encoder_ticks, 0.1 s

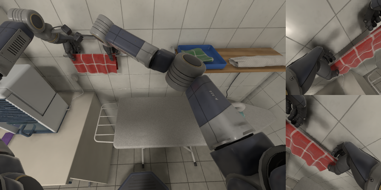R joints -15 94 -75 39 43 -71 52, 683 129 1251, 19 1 -98, 98 8 20, 36, tips 15 21 125, 21 72 125, 4 72 125, -13 73 121, -27 75 109. L joints 43 95 -74 54 82 -66 4, 691 321 1251, 5 -1 -100, -99 13 -5, 36, tips 15 -21 124, 21 -72 125, 4 -73 126, -12 -73 122, -28 -75 109. Torso joints 729. Base. Camera 113 -3 1586, 64 -4 -77, -7 -100 0
1872,3117,1198,2496,2541,1240,2640,36,15,21,125,21,72,125,4,72,125,-13,73,121,-27,75,109,2532,3131,1205,2661,2982,1296,2093,36,15,-21,124,21,-72,125,4,-73,126,-12,-73,122,-28,-75,109,729,0,0,2048

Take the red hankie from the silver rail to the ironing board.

1871,3117,1198,2496,2541,1240,2640,27,15,28,125,21,69,125,4,68,125,-13,69,121,-27,71,109,2532,3131,1205,2661,2982,1296,2092,27,15,-27,124,21,-67,125,4,-68,126,-12,-68,122,-28,-71,109,729,0,0,2048
